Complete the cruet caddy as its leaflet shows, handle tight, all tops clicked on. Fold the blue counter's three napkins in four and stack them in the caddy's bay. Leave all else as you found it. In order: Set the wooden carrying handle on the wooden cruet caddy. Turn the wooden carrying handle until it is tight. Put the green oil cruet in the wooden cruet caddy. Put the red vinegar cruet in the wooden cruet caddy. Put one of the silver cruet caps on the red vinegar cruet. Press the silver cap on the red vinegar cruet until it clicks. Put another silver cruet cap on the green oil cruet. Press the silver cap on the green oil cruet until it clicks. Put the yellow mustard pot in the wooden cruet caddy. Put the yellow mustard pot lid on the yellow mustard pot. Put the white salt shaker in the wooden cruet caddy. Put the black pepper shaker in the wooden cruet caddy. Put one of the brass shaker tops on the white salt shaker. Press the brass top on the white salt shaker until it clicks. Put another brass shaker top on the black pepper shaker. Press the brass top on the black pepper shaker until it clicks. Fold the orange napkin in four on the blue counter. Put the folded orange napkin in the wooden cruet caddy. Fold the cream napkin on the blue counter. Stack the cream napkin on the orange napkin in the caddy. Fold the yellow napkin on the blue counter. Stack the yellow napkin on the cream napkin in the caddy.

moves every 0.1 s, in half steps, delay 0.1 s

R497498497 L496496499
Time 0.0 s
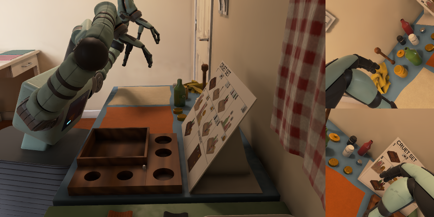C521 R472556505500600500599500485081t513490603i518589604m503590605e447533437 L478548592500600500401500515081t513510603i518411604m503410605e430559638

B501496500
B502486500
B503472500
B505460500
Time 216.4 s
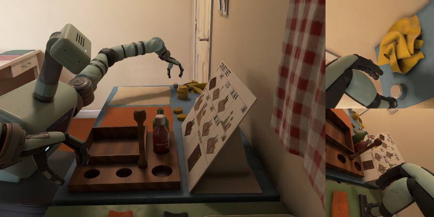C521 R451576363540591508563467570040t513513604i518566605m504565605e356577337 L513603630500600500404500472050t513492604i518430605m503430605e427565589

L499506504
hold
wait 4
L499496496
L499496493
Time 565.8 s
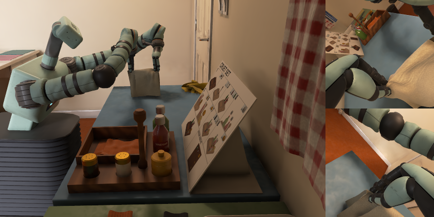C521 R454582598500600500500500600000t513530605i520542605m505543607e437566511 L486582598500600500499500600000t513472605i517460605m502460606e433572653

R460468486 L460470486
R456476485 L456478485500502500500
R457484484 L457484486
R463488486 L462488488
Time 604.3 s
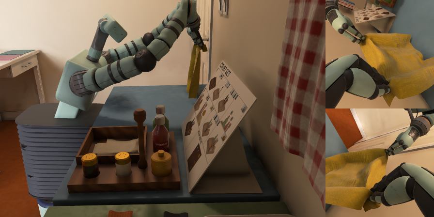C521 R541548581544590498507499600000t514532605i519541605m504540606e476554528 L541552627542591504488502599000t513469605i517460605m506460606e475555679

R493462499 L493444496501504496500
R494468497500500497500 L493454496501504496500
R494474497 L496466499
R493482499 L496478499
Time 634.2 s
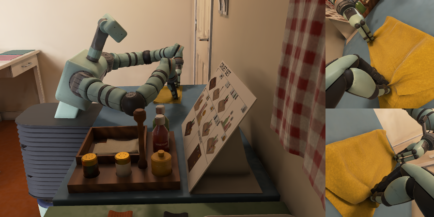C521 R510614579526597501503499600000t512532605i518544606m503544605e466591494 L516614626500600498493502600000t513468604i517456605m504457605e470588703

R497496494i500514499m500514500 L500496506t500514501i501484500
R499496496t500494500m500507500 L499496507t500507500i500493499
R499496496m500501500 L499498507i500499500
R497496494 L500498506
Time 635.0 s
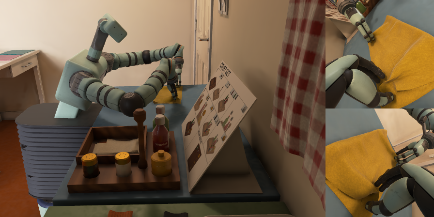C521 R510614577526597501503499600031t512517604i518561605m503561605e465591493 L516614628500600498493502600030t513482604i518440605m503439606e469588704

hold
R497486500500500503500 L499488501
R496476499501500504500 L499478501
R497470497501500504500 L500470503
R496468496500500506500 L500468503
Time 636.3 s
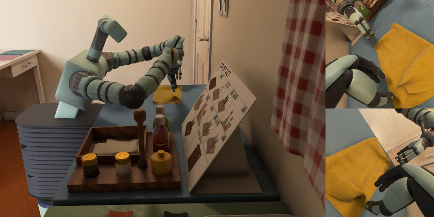C521 R509602575517598501503499600031t512517604i518561605m503561605e466584494 L517603629500600498493502600030t513482604i518440605m503439606e470582703

R501502501504500501500 L497496500
R503508503507500504500
R504512504510500504500 L499502499497500500500
R507516504511498506500 L499510499493500501500
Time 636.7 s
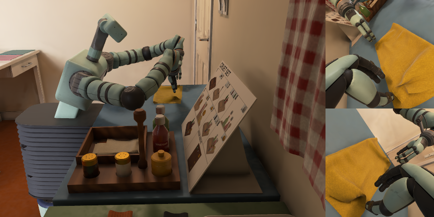C521 R510604576515599506503494600031t512517604i518561605m503561605e466586494 L517603629500600497493503600030t513482604i518440605m503439606e469583703

R509518506513498507500 L497516497489500500500
R509518506513498507500 L497520494486500497500
R509518506511498506500 L497522494484500499500e493528510
R506518506511500506500 L497522497486500500500
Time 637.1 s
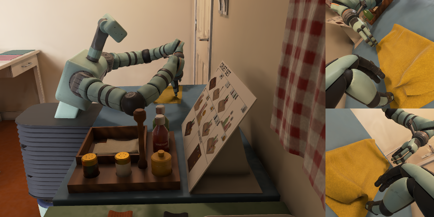C521 R512609578510598515502485599031t512517604i518561605m503561605e466592495 L517608628501599487493513599030t513482604i518440605m503439606e468588706

R500516506507500504500 L497522497489500500500
R496516507 L497520497493500499500
R493514507501500501500 L496516499496500499500
R493512504 L497514500
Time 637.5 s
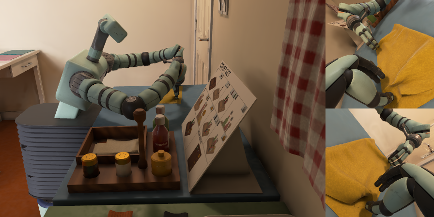C521 R512613579507598519502481598031t512517604i518561605m503561605e466596495 L516613627501598481493519598030t513482604i518440605m503439606e466593707

R496508501 L499512499
R497506500 L499510499
hold
hold
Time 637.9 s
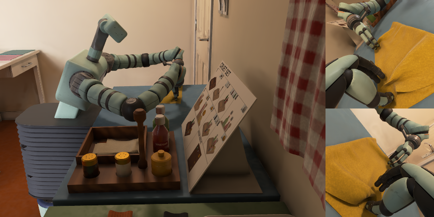C521 R512615580507598519502481598031t512518604i518561605m503561605e466597495 L516615627501598481493519598030t512482604i518440605m503439606e466594707

Rt501500500
Lt500500501
R500500500
R501500499 L500500503
R506500497t501500501 L503500506
R507500496 L503500506t500501500
R507500493 L503500506
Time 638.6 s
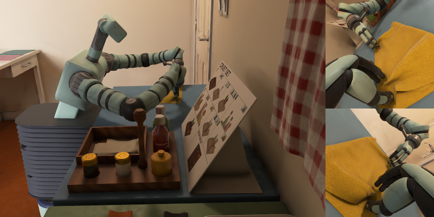C521 R512615579507598519502481598029t513519604i518561605m503561605e466597495 L517615628501598481493519598028t513480605i518440605m503439606e466594707

R507500493 L504500507t500503500
R507500493t499497500 L504498507t500504500
R506498491t499496500 L504498507t499505500
R504498490t499495500 L504498507
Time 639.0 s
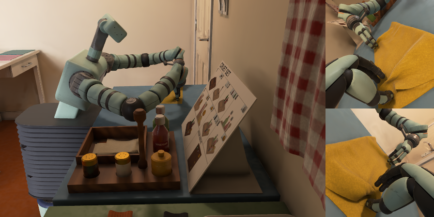C521 R514615578507598519502481598028t514521604i518561605m503561605e466597495 L518615629501598481493519598028t513480604i518440605m503439606e466594707

R501498490 L504498507t499505501
R501498490t499495501 L504498507
R501500490 L501498507
R501500490 L503500506t499505501
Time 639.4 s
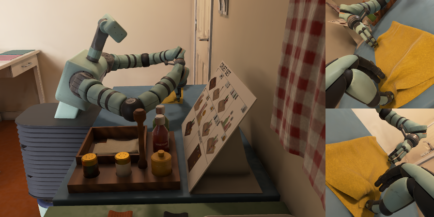C521 R515615576507598519502481598030t513519604i518561605m503561605e465597494 L519615630501598481493519598030t513481604i518440605m503439606e466594708

Rt499495500 L501500504
Lt498505500
hold
hold
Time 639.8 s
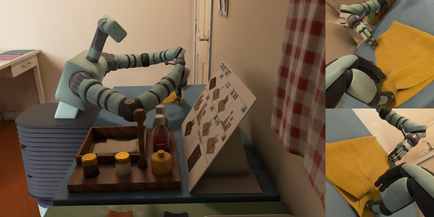C521 R515615575507598519502481598030t513519604i518561605m503561605e465597494 L519615631501598481493519598030t513481604i518440605m503439606e466594708

R500488500497500500500t499494501m500501500 L500490500503500500500t498506500i500499500m500499500
R499476501496500501500t499493501 L500480500503502500500
R497464503494502503500t500498500 L499470496506504500500t499502500
R493456507493502504500t500502500 L497466492508504500500t501498500
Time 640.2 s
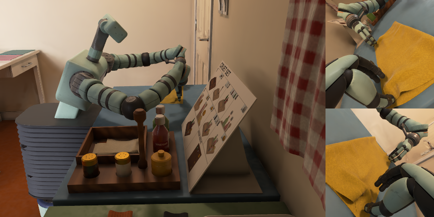C521 R515611575506599516503484599036t512513605i518561605m503561605e467593495 L520612630501599484494516599035t512486604i518439605m503438606e467591706

R479462521492502503500t501504500 L496470479508506500500t501497500
R465472539492504503500 L497476463508506500500t501497500
R457484550493502504500 L499484452508506500500
R453494557494502503500 L499490443507508499500
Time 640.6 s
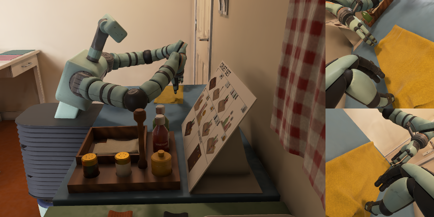C521 R509605582503600509505491599032t513517605i518561605m503562605e470587498 L520607623500600491499509600033t512484604i518439605m503438606e472587699

R451498559494502503500 L498494442507508499500
R448496559494500503500 L496494441506506500500
R451496556496500501500 L498496445506504500500
R454496553496502501500 L498498451504504499500
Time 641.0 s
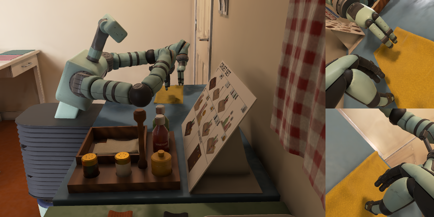C521 R498605595502600505506495600032t513517605i518561605m503562605e474584505 L520606611499600496504504600032t512483604i518439605m503438606e478585688

R461496546496502501500 L497498460504504499500
R469496537497500503500 L498496467503504500500
R478498526499500501500 L498496476501504499500
R483498517 L497498483
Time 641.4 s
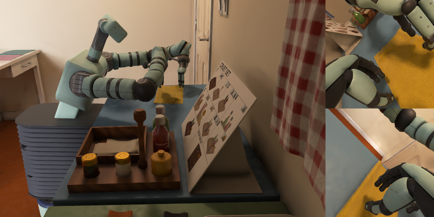C521 R491605603500600502507498600032t513517605i518561605m503562605e477582511 L520606603499600498507502600032t512483604i518439605m503438606e480583681

L497498492
L497496497500500500500
hold
R497498500
R497500500 L499500501
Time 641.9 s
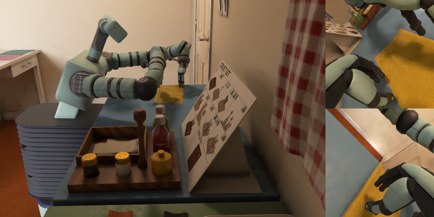C521 R490605604500600502507498600032t513517605i518561605m503562605e477582511 L520606602500600499508501600032t512483604i518439605m503438606e481583680

R499508499 L497506500
R499518499 L496514499
R499526499 L494522497
R499530499499500501500 L493524496
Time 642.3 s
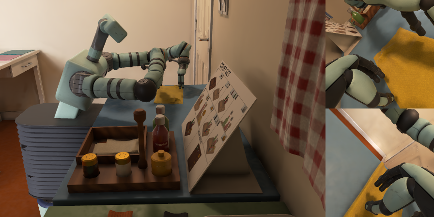C521 R490608604500600502507498600032t513517605i518561605m503562605e477585511 L520609602500600499507501600032t512483604i518439605m503438606e481586680

R499524499 L493522499
R499516499 L494518500
R497510500 L497512500
R497510500 L497510500
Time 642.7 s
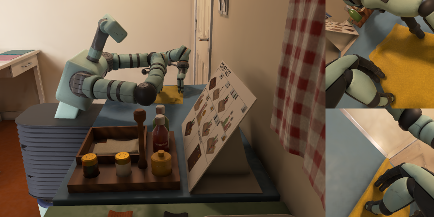C521 R491614603500600501507499600032t513517605i518561605m503562605e477587510 L519614601500600499508501600032t512483604i518439605m503438606e480588681

R497510500 L497508500
R497508500 L497506500
R499504501
Ri500501501
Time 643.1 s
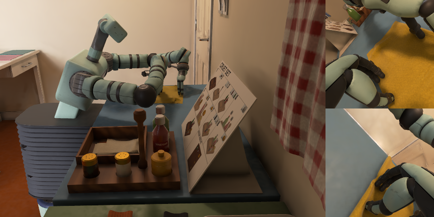C521 R490616603500600501507499600032t512517605i518561605m503562605e477589510 L519616601500600499508501600032t512483604i518439605m503438605e480589681

Lm501500500
Rt500500499
Lt501499500
hold
Lt502499500
Ri500501499
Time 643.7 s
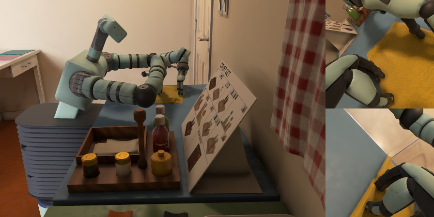C521 R490616603500600501507499600032t513517604i518561605m503561605e477589510 L519616601500600499508501600032t512483604i518439605m504439605e480589681

Rt500503501i500495500m500496500 Lt501496500i500503500m500504500
Rt500504501m500495500 Lt500495500i500505500m500505500
Rm500495500
Rt500506500i500494500m500495500 Lt500496500i500505500m500505500
Rt500506500i500493500m500495500 Lt500496500i500505500m500505500
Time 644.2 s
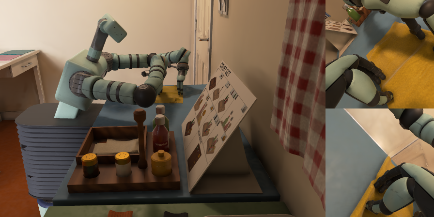C521 R490616603500600501508499600025t512519605i518556606m503556605e477589510 L519616601500600499508501600023t512480604i518444605m504443605e480589681

Rt500506500m500495500 Li500505500m500505500
Rt500506500i500493500m500495500 Lt500496500i500505500m500505500
Rt500507499i500493499m500495500 Lt500496500i500505500m499505500
Rt500507499i500493499m500495500 Lt500496500i500505500m499505500
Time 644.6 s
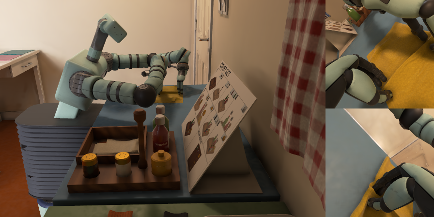C521 R490616603500600501508499600012t512525605i518548606m503550605e477589510 L519616601500600499508501600015t512476604i518449605m504450605e480589681

Rt500506499i500493499m500495500 Lt500495500i500505500m500505500
Rt500505500m500495500 Lt500495500i500505500m500505500
Rt500505500i500495499m500495500 Lt500495500i500506500m500505500
Rt501505500i500495499m500495500 Lt500495500i500506499m500505500
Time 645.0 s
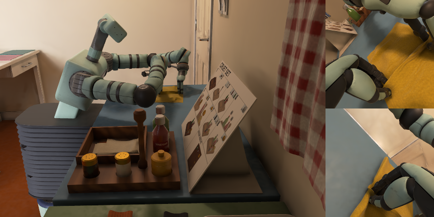C521 R490616604500600501508499600003t512528605i518543606m503545605e477589510 L519616601500600499508501600005t512472605i518455606m503455605e480589681

R499502499t501502500m500499500 Lt500494500i500506499m500505500
Rt501509498i499496499m500497499 Lt501494500i500506498m500505500
Rt502518494i498491496m501494497 Lt501495499i499503499m500502499
Rt503526490i497486494m501491496 Lt502486495i499508496m501505497
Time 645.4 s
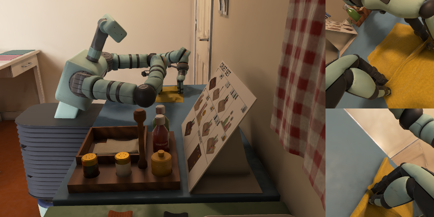C521 R490616603500600501507499600001t513530605i518542605m504544606e477589510 L519616601500600499508501600000t512471606i518458606m503459606e480589681

Lt502479492i498513494m501508496
Lt503476490i498516493m501509496
Rt502525490i497486493m500492496
hold
hold
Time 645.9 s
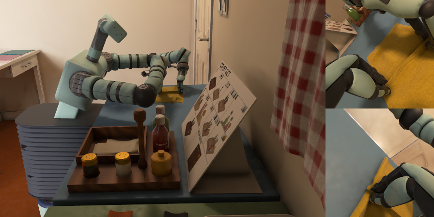C521 R490616603500600501508499600000t513530605i518542605m504542605e477589510 L519616601500600499508501600000t512470605i517459605m504460606e480589681

Ri498484493
hold
hold
hold
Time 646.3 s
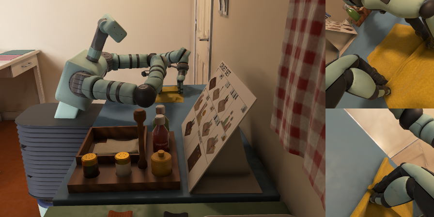C521 R490616603500600501508499600000t513530605i518542605m504542605e477589510 L519616601500600499508501600000t512470605i517459605m504460606e480589681

hold
R499492499 L500492500
R499482499 L500482500
R499472501 L499472501
R496466501 L496466501
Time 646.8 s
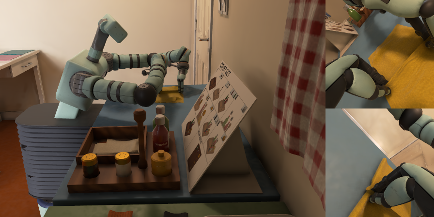C521 R491613603500600501508499600000t513530605i518541605m504542605e477586510 L519613601500600499508501600000t512470605i517459605m504460606e480587681

R497464500 L496464501
R497466500 L497466500
R499468499 L499468499
R499470499 L499468499
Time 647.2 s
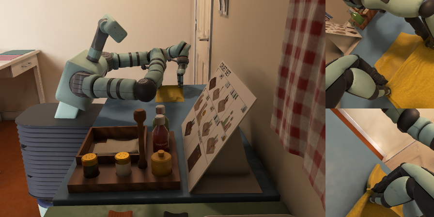C521 R490606603500600501507499600000t513530605i518541605m504542605e477582511 L519606601500600499508501600000t512470605i517459605m504460606e481583680

R499472501 L497472500
R499478501 L499478501
R497486500 L499488501
hold
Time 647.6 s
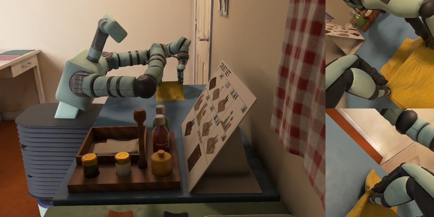C521 R490601603500600501507499600000t513530605i518541605m504542605e477579511 L519601601500600499508501600000t512470605i517459605m504460606e481581679

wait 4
R499500501
hold
hold
R497498500
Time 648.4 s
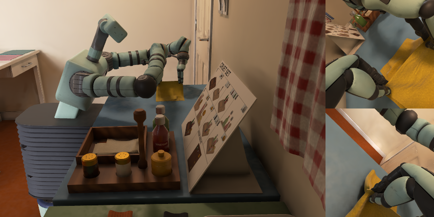C521 R491602603500600501507499600000t513530605i518541605m504542605e477579511 L519601601500600499508501600000t512470605i517459605m504460606e481581679

hold
R497496500 L497494500
R496486501 L497486503
R496472504 L496474504500498500500
R496460504500498500500 L496460507
R494452506500496500500 L494452509501498499500
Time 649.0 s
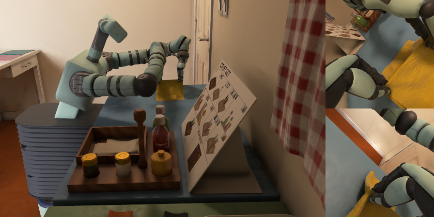C521 R490598604500600501507499600000t513530605i518541605m504542605e477576512 L519598602500600499507501600000t512470605i517459605m504460606e480578679

R494450506 L494450509e497468497
R494450506500498500500 L496450510500498500500
R494450509 L496450513500496500500
R493450513500498500500 L495450514
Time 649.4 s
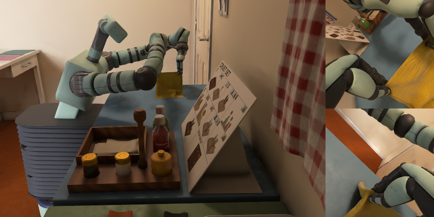C521 R490587605500600501505499600000t513530605i518541605m504542605e478569516 L518587604500600499505501600000t512470605i517459605m504460606e479570680

R492454520500496500500 L493454521500498500500
R493458527 L493458530501496501500
R493466535499498499500 L493466538
R493472541499496499500 L493472544500498500500
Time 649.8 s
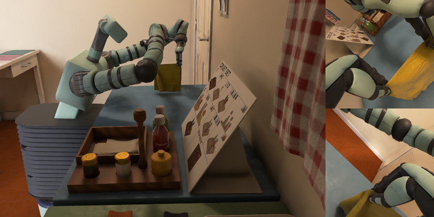C521 R489578610500600501503499600000t513530605i518541605m504542605e479563523 L517578609500600500503500600000t512470605i517459605m504460606e477566683

R493480544 L493478547501498499500
R492484545 L494484550
R492486545501498499500 L493486547500498500500
R493488541 L493486541500496500500
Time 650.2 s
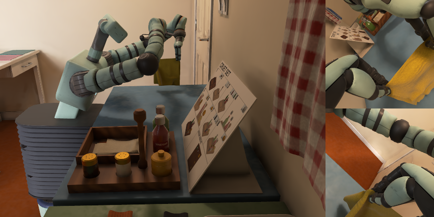C521 R487574620500600500501500600000t513530605i518541605m504542605e480560533 L516574620500600500501500600000t512470605i517459605m504460606e474564690

R495490531500498500500 L493488533
R495492520 L496492521
R496494507 L497496509
L499496501
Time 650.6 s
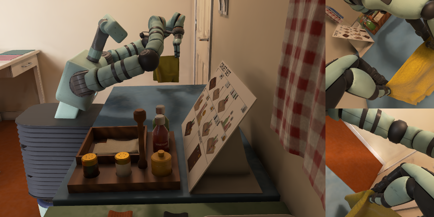C521 R487573626500600500500500600000t513530605i518541605m504542605e480558538 L515572626500600500500500600000t512470605i517459605m504460606e472564694

hold
hold
hold
hold
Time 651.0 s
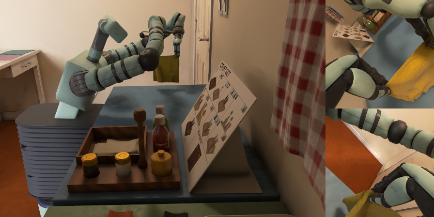C521 R487573626500600500500500600000t513530605i518541605m504542605e480559538 L515572627500600500500500600000t512470605i517459605m504460606e472564693

hold
R497496497
hold
hold
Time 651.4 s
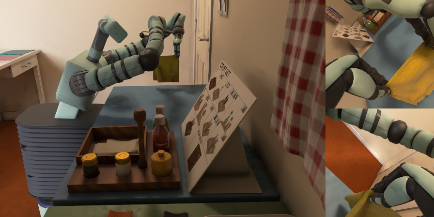C521 R487573626500600500500500600000t513530605i518541605m504542605e480558537 L515572627500600500500500600000t512470605i517459605m504460606e472564693

hold
hold
hold
hold
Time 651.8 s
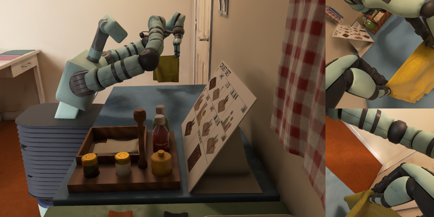C521 R487573626500600500500500600000t513530605i518541605m504542605e480558537 L515572627500600500500500600000t512470605i517459605m504460606e472564693

hold
hold
hold
hold
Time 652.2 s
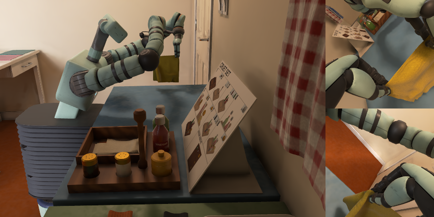C521 R487573626500600500500500600000t513530605i518541605m504542605e480558537 L515572627500600500500500600000t512470605i517459605m504460606e472564693

hold
hold
B499498500
B497492500
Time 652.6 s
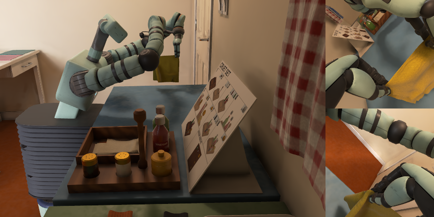C521 R487573626500600500500500600000t513530605i518541605m504542605e480558537 L515572627500600500500500600000t512470605i517459605m504460606e472564693

B495484500
B492477500
B489470500
L496496496 B487463500
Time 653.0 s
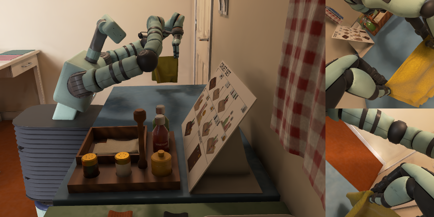C521 R484573618500600500500500600000t513530605i518541605m504542605e477558527 L513572619500600500500500600000t512470605i517459605m504460606e469564683

B485457499
B482452499
B481447500
B480443500
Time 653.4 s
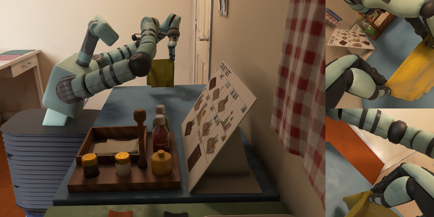C521 R477573598500600500500500600000t513530605i518541605m504542605e469558506 L506572598500600500500500600000t512470605i517459605m504460606e462564662

B478440499
B477437499
B477435499
B477435499
